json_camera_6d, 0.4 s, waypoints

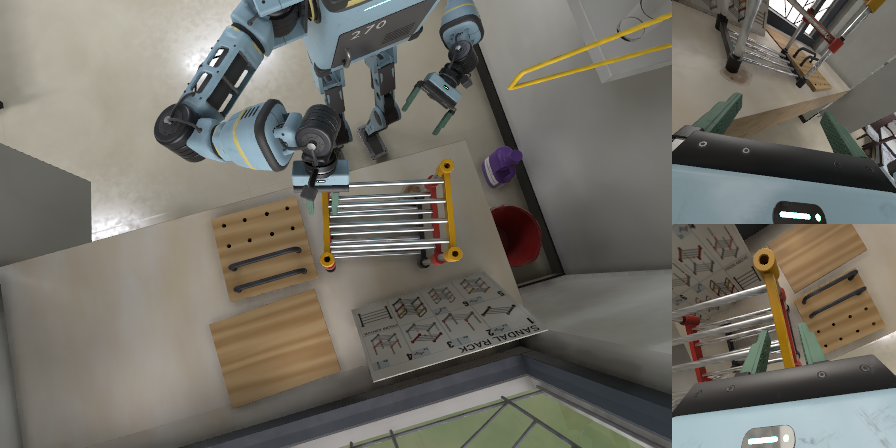R -28 -35 853, 1 63 77, -100 2 0, 40. L 251 -308 1141, -55 82 11, -81 -51 -29, 110. Base. Camera 1190, -1 -16 -99
{"right": {"position": [-0.028, -0.035, 0.853], "rotation": [0.011, 0.773, -0.635, -1.000, 0.017, 0.004], "gripper": 0.040}, "left": {"position": [0.251, -0.308, 1.141], "rotation": [0.184, 0.253, -0.950, -0.812, -0.506, -0.292], "gripper": 0.110}, "base": [0.000, 0.000, 0.000]}

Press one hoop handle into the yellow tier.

{"right": {"position": [-0.067, -0.036, 0.848], "rotation": [-0.246, 0.724, -0.644, -0.968, -0.215, 0.128], "gripper": 0.040}, "left": {"position": [0.251, -0.308, 1.141], "rotation": [0.184, 0.254, -0.950, -0.812, -0.506, -0.292], "gripper": 0.110}, "base": [0.000, 0.000, 0.000]}
